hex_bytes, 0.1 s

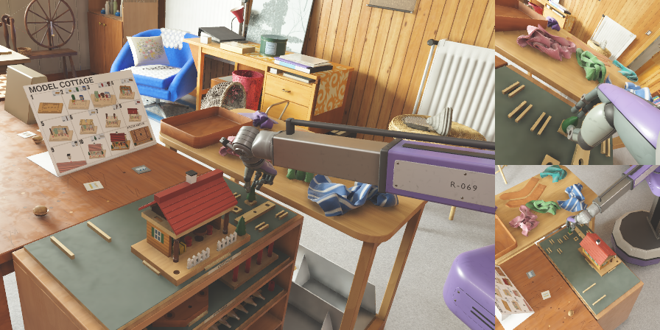R 80 621 1141, -13 99 11, 65 0 76, 22, tips 15 30 121, 24 68 123, 6 66 122, -8 31 78, -18 32 70. Base. Camera 692, 5 43 90, 99 -10 0

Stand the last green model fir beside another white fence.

7FC7FF81A800800800BEF800800800800800800800800800800800800800800800800800800
